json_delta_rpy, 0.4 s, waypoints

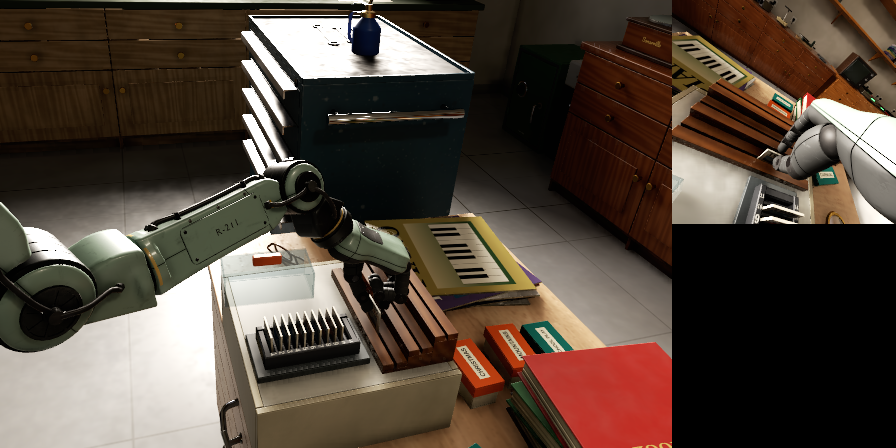R 642 320 183, 9 1 -100, 100 0 9, 0, tips 19 43 149, 21 71 151, 8 52 89, -13 49 79. Base. Camera 416 -412 771, 17 84 -51, 98 -16 7

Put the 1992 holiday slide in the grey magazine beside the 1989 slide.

{"arm": {"position": {"x": 0.4, "y": 0.3, "z": -3.3}, "rotation": {"roll": 0.1, "pitch": -0.1, "yaw": 0.0}, "thumb": {"thumb_x": 0.5, "thumb_y": 7.0, "thumb_z": -1.4}, "index": {"index_x": 1.0, "index_y": -8.7, "index_z": -1.4}, "middle": {"middle_x": 0.0, "middle_y": 0.0, "middle_z": -0.1}, "ring": {"ring_x": 0.0, "ring_y": 0.0, "ring_z": -0.1}}, "base": {"forward": -0.1, "left": 0.0, "turn_left": 0.0}}
